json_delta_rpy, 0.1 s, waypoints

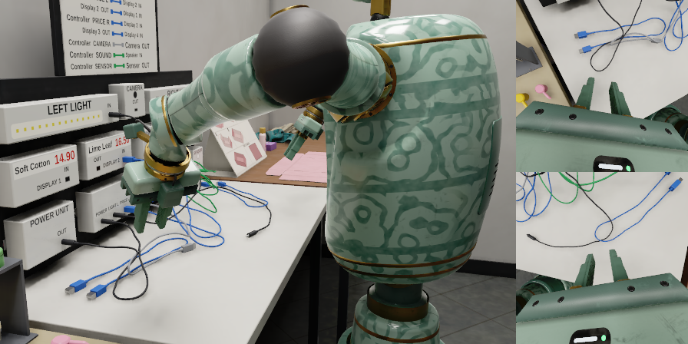R 373 -347 155, 46 25 -85, 50 -87 1, 28. L 365 355 159, 44 -25 -86, -50 -87 0, 28. Base. Camera -119 1022 425, 39 -90 -22, -92 -40 0

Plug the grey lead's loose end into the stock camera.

{"right": {"position": {"x": 0.2, "y": 0.0, "z": -0.3}, "rotation": {"roll": 0.1, "pitch": 0.0, "yaw": 0.0}}, "left": {"position": {"x": 0.3, "y": -1.3, "z": -0.1}, "rotation": {"roll": 0.1, "pitch": 0.0, "yaw": 0.0}}, "base": {"forward": 0.3, "left": -92.1, "turn_left": 3.0}}
